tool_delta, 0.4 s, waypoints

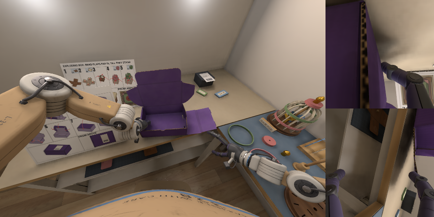R 263 559 246, -49 55 68, -33 -84 44, 117, tips 0 -72 145, 0 62 148. L -117 543 373, 6 72 69, -100 2 6, 3, tips 0 8 145, 0 -11 145. Base. Head 0 49. Camera 1364, 0 75 66, 100 0 0

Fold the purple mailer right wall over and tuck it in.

R503544485520522483509t500500502i500507500 L500500500500499500497t500480489i500531482 B500500500
